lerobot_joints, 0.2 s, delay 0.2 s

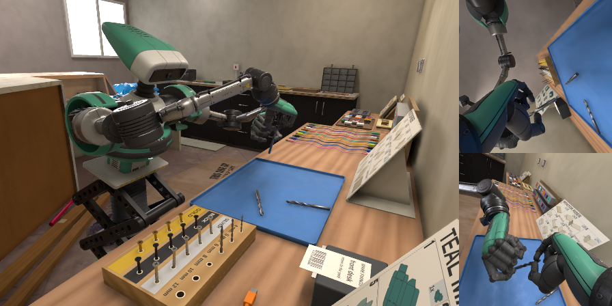R joints 116 18 -77 77 106 -62 4, 567 113 207, -11 23 -97, 51 85 15, 0, tips 18 35 106, 19 53 108, 7 45 63, -10 43 56, -22 41 51. L joints 58 64 -30 115 125 -50 -122, 548 122 169, 78 -54 -33, 57 82 0, 14, tips 17 -26 107, 17 -68 107, 7 -43 74, -10 -41 65, -22 -39 59. Torso joints 135. Base. Camera 862 -737 426, -46 83 -32, 87 49 4
{"right_j1.pos": 116.1, "right_j2.pos": 18.2, "right_j3.pos": -77.5, "right_j4.pos": 76.8, "right_j5.pos": 105.9, "right_j6.pos": -61.5, "right_j7.pos": 4.2, "right_grip.pos": 0, "right_thumb_x.pos": 17.8, "right_thumb_y.pos": 35.1, "right_thumb_z.pos": 106.1, "right_index_x.pos": 18.9, "right_index_y.pos": 53.3, "right_index_z.pos": 108.0, "right_middle_x.pos": 6.5, "right_middle_y.pos": 44.8, "right_middle_z.pos": 63.2, "right_ring_x.pos": -10.2, "right_ring_y.pos": 43.1, "right_ring_z.pos": 55.8, "right_little_x.pos": -21.9, "right_little_y.pos": 41.1, "right_little_z.pos": 50.7, "left_j1.pos": 58.1, "left_j2.pos": 64.3, "left_j3.pos": -29.6, "left_j4.pos": 115.2, "left_j5.pos": 124.8, "left_j6.pos": -50.3, "left_j7.pos": -122.1, "left_grip.pos": 15, "left_thumb_x.pos": 17.5, "left_thumb_y.pos": -26.4, "left_thumb_z.pos": 106.6, "left_index_x.pos": 17.4, "left_index_y.pos": -67.8, "left_index_z.pos": 107.3, "left_middle_x.pos": 6.5, "left_middle_y.pos": -43.1, "left_middle_z.pos": 74.0, "left_ring_x.pos": -10.1, "left_ring_y.pos": -40.6, "left_ring_z.pos": 65.2, "left_little_x.pos": -21.6, "left_little_y.pos": -39.4, "left_little_z.pos": 59.1, "t1.pos": 135.3, "forward.pos": 0.0, "left.pos": 0.0, "turn_left.pos": 0.0}

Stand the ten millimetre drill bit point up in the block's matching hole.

{"right_j1.pos": 117.8, "right_j2.pos": 22.1, "right_j3.pos": -76.3, "right_j4.pos": 76.8, "right_j5.pos": 106.3, "right_j6.pos": -64.8, "right_j7.pos": 7.0, "right_grip.pos": 0, "right_thumb_x.pos": 18.6, "right_thumb_y.pos": 42.0, "right_thumb_z.pos": 102.7, "right_index_x.pos": 20.1, "right_index_y.pos": 46.7, "right_index_z.pos": 104.4, "right_middle_x.pos": 6.6, "right_middle_y.pos": 44.8, "right_middle_z.pos": 63.1, "right_ring_x.pos": -10.3, "right_ring_y.pos": 43.4, "right_ring_z.pos": 55.6, "right_little_x.pos": -21.4, "right_little_y.pos": 41.1, "right_little_z.pos": 50.7, "left_j1.pos": 56.4, "left_j2.pos": 67.4, "left_j3.pos": -27.9, "left_j4.pos": 117.0, "left_j5.pos": 126.6, "left_j6.pos": -49.2, "left_j7.pos": -119.6, "left_grip.pos": 15, "left_thumb_x.pos": 17.5, "left_thumb_y.pos": -26.2, "left_thumb_z.pos": 107.4, "left_index_x.pos": 17.5, "left_index_y.pos": -67.8, "left_index_z.pos": 107.2, "left_middle_x.pos": 6.5, "left_middle_y.pos": -43.5, "left_middle_z.pos": 73.5, "left_ring_x.pos": -10.1, "left_ring_y.pos": -40.6, "left_ring_z.pos": 65.5, "left_little_x.pos": -21.4, "left_little_y.pos": -39.4, "left_little_z.pos": 58.6, "t1.pos": 135.4, "forward.pos": 0.0, "left.pos": 0.0, "turn_left.pos": 0.0}
